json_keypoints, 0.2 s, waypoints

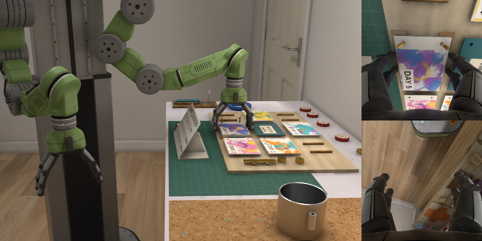R 404 -140 30, 0 0 -100, 0 100 0, 126, tips 18 -74 147, 18 74 147, -18 74 147, -18 -74 147. L 229 495 29, 0 0 -100, 44 90 0, 106, tips 18 62 147, 18 -61 147, -18 -61 147, -18 62 146. Base. Camera 1339 -315 490, -84 45 -31, 47 88 0
{"right": {"points": [404.3, -139.8, 150.0, 404.3, -212.8, 30.0, 404.4, -66.7, 30.0], "thumb": [18.4, -73.8, 146.7], "index": [18.4, 73.7, 146.7], "middle": [-18.4, 73.7, 146.7], "ring": [-18.4, -73.7, 146.7]}, "left": {"points": [228.8, 494.2, 149.0, 256.5, 551.5, 29.2, 201.1, 437.7, 28.8], "thumb": [18.4, 61.6, 146.9], "index": [18.4, -60.9, 146.7], "middle": [-18.4, -61.0, 146.6], "ring": [-18.4, 61.7, 146.4]}, "base": [0.0, 0.0, 0.000]}

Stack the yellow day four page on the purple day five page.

{"right": {"points": [404.3, -139.4, 150.0, 404.4, -212.4, 29.9, 404.5, -66.3, 30.1]}, "left": {"points": [226.1, 499.5, 177.6, 254.3, 556.9, 57.8, 198.4, 442.8, 57.4], "thumb": [18.4, 61.1, 146.8], "index": [18.4, -61.3, 146.6], "middle": [-18.4, -61.5, 146.6], "ring": [-18.4, 62.2, 146.3]}, "base": [-0.5, 0.5, 0.000]}
